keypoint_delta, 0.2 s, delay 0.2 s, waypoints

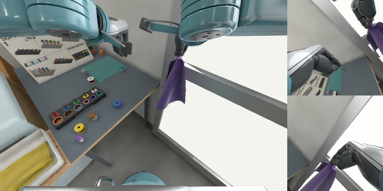R 114 186 335, 0 95 33, 43 -30 85, 0, tips 12 50 120, 19 47 123, 3 54 125. L -68 186 335, 0 95 32, -24 31 -92, 0, tips 12 -47 122, 24 -48 125, 4 -59 125. Base. Head 0 50. Camera 518, 0 77 64, 100 0 0

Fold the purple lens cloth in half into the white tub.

R501500499t507513493i501491494m501491496 L500500500500500501500499501t502500501i499500500m500500500 B500500500 E499500
